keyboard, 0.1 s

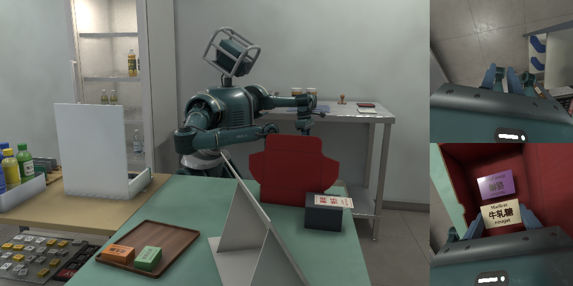R 256 508 1274, 31 95 -11, -32 0 -95, 72. L 439 470 1710, 12 99 -9, -59 0 -80, 25. Base. Camera 559, 0 26 96, 100 1 0

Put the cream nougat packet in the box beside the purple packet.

R> f6 x4
